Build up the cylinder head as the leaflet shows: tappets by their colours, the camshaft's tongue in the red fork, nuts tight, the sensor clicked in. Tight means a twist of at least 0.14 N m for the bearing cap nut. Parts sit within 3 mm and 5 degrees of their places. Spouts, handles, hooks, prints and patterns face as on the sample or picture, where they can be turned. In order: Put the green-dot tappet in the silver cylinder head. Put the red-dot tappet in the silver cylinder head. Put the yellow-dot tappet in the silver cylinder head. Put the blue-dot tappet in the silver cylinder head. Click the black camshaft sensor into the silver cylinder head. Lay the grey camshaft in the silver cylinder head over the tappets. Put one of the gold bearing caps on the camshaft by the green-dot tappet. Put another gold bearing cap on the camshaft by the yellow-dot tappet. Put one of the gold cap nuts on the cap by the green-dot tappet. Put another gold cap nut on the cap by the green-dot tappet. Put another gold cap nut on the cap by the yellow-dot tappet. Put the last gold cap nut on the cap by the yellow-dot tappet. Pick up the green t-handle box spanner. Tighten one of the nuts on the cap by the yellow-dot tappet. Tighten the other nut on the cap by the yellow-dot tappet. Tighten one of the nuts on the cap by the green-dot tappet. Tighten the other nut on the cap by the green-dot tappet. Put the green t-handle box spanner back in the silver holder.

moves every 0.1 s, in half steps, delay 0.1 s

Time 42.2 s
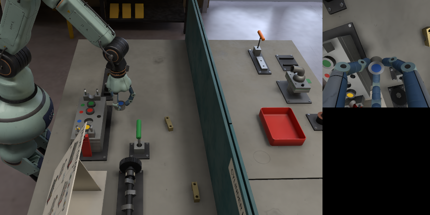C542 R464707485501600500570499429029t500477646i520511646m481511646e397592506

R409492448499536502500
R417496453499532502500
R435502464499526502500
R450506470499520502500
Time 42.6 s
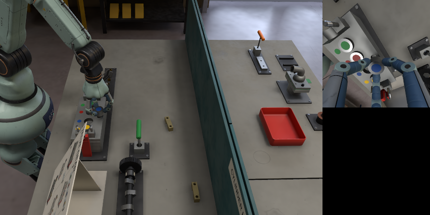C542 R444705474501600500549500413029t500477646i520511646m481511646e386587506

R469512482499512502500
R484518491499506502500
R495516496
R500508500
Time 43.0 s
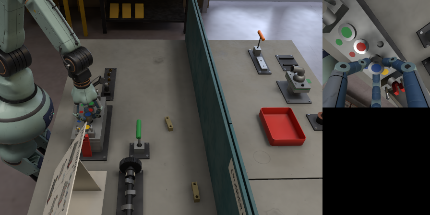C542 R436707469500600500539500408029t500477646i520511646m481511646e383587506

hold
hold
hold
R500500500503500500500
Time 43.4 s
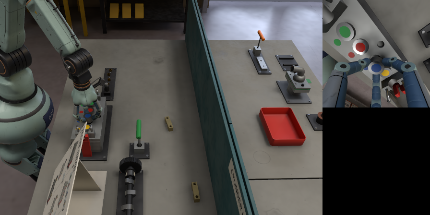C542 R436709469500600499539500408029t500477646i520511646m481511646e384587505

R499504502504500498500
R498508503
R499508502
R500508500
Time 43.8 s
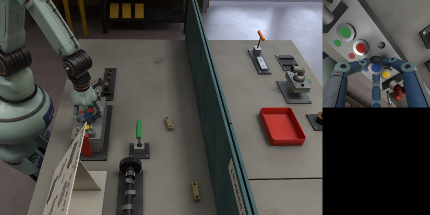C542 R436710470501600501539501408029t500477646i520511646m481511646e384587505

R500508500
R500510500
R500510500
R500506500
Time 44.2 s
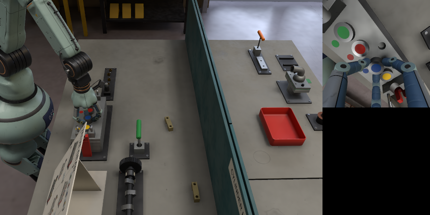C542 R436712470501600501539501408029t500477646i520511646m481511646e386588504

hold
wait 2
Rt500507498i492495497m507496497
Rt500501500i499500500m501500500
Rt500498500i502501500m498501500
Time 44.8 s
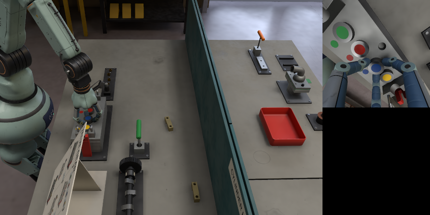C542 R436712470501600501539501408030t500477646i520511646m481511646e386588504

Rt500497500i503501500m497502500
hold
hold
Rt500499500i501501500
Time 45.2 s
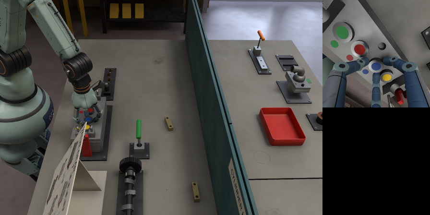C542 R436712470501600501539501408036t500474647i523513646m478513646e386588504

Rm499500500
R500492500t500499500i501501500
R500478500m499501500
R499464504501502498500
R502456511502504501500
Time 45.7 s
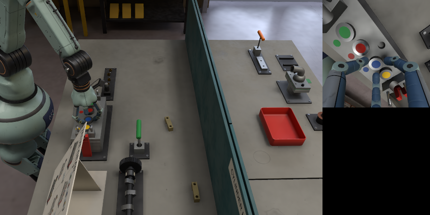C542 R436709470501600501539501408039t500473647i524514647m476514646e385587505

R504452525502510501500
R507452548500520500500
R509458569500530500500
R512466591499538502500
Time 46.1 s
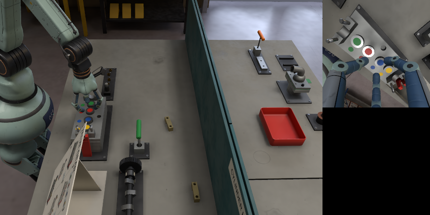C542 R437699478501600501528501404039t500472647i524514647m476514646e377585510

R514476602500544503500
R514486608502546501500
R516498606501546498500
R514508608500544500500
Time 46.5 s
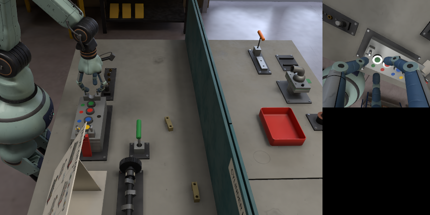C542 R440694500500600500496500400040t500472647i524514647m476514646e370583515

R513518607502544501500
R516528606503546500500
R514538598503542500500
R511550588503538500500
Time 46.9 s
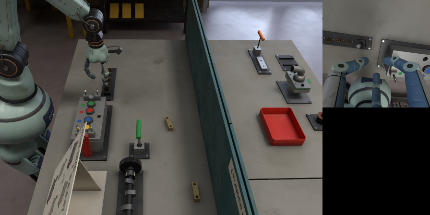C542 R442698523500600500463500407040t500472647i524514647m476514646e372584516

R507556570502530501500
R507558545500518500500
R503552522501510498500
R501540508
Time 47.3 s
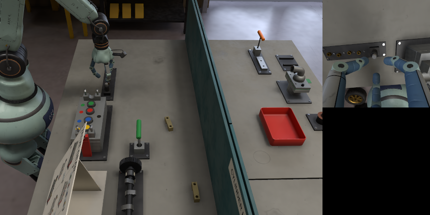C542 R444710536500600499446499416040t500472647i524514647m476514646e384586519

R500524503
R500510500
R498502499
hold
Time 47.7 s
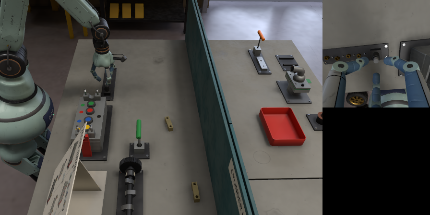C542 R444715536500600500445500416040t500472647i524514647m476514646e388588521

R500500500
R500508500
R499522502
R499530502
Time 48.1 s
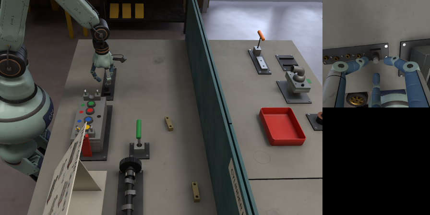C542 R444716536500600500445500416040t500472647i524514647m476514646e388588521

R499530502
R500522500
hold
R500500500500500500500
